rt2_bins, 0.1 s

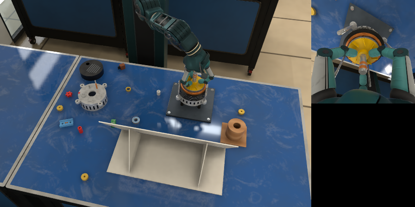R 408 341 134, 1 2 -100, -7 -100 -2, 32, tips 0 -24 136, 21 12 136, -21 12 136. Base. Camera 1214 387 981, -61 -16 -78, -24 97 -1

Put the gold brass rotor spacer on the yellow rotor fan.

0 128 128 128 128 128 128 193 128 127 129 128 128 128 128 128 128 128 128 128
